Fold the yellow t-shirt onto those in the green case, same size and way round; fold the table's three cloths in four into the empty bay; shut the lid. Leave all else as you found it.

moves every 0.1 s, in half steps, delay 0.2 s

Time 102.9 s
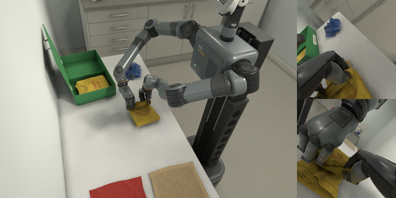C545 R490766500512596475542473413000t518544621i525559625m506558624r487553621e520672579 L516766512511596475541473413000t518457621i525440624m506441624r487446621e544670427

hold
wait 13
Li499515495
R500498500502500501500t501512495i499488496m500495498r500502500 L502498501t501488495i499512496m500505498r500499500
Rt500499500i500496499m500500499r499506500 L500498500502500501500t500501500i500504499m500501500r500495500
R500498500502500501500t499489503i500502500m500504501r499509500 L500498500504500501500t499511502i500498500m500497501r499492500
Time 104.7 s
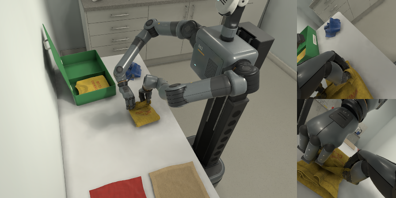C545 R490766500512596475542473413000t518544621i525559625m506558624r487553621e520672579 L516766512511596475541473413000t518457621i525440624m506441624r487446621e544670427

R499498502501500502500i500502500m500503501r499506500 L499498502m500498500r499494500
R499498504503500503500t499486502i501508500m500507501r499507500 L499498504502500501500t499514502i501493500m500493500r499493500
R499500504t500496500i500502500m500501500r500502500 L497498503501500502500t500505501i500498500m500498500r500498500
R498500506502500501500t500494500i501506500m500505500r499506500 L496500505503500503500t500506500i501495500m500495500r500495500
R496498505502500501500t500499500i500501500m500501500r500502500e496490499 L496500505t500501500i500498500m500498500r500498500
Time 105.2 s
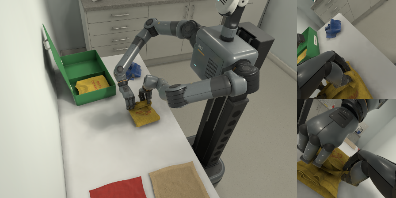C545 R490766500510597477542475413014t517532624i525562625m506562625r486562621e520671580 L516765512511597477541475413014t517468623i525438624m506438624r486437621e544670426

R496498507504500501500t500495500i501505500m500506500r499506500 L496500505502500501500t500505500i501495500m500495500r500495500
R496500507504500501500t500499500i500501500m500502500r500501500 L498500508504500501500t500502500i500498500m500498500r500498500
R498500508t500495500i500505500m500505500r500504500 L497500510t500505500i500496500m500496500r500495500
R497498510504500501500t500498500i500501500m500501500r500501500 L497498510504500501500t500502500i500498500m500498500r500498500
R494500513506500502500t500495500i500504500m500504500r500504500 L496498513505500504500t500504500i500496500m500496500r500496500
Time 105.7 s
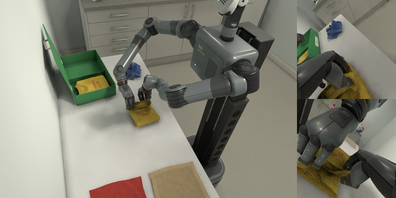C545 R489766502510597480542478412025t517526624i525568625m506568625r486568621e519669579 L515765514509597479542477412026t517475624i525432624m506432625r486432621e544671426

R493500517507500504500t500498500i500501500m500501500r500501500 L493500517507500504500t500502500i500498500m500498500r500498500
R489502524509500505500t500497500i500503500m500503500r500503500 L489502524509500505500t500503500i500497500m500497500r500497500
R486502531511500505500t500499500 L484502531511500505500e510528507
R483502535513500506500t500498500i500502500m500502500r500502500 L485502535513500506500e517542507
R484498533513500506500 L486500533513500506500e522546505
